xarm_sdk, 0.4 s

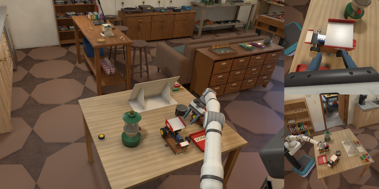R 227 -659 198, 44 37 -82, 81 -56 18, 58. Base. Camera 198 583 1148, 24 -81 -54, -95 -31 5
arm.set_servo_cartesian([227.3, -659.2, 197.8, 167.9, -33.0, 61.7])
arm.set_gripper_position(448)
base.move(0.0, 0.0, 0.0)

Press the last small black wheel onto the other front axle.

arm.set_servo_cartesian([319.7, -659.4, 241.4, 165.7, -19.9, 69.7])
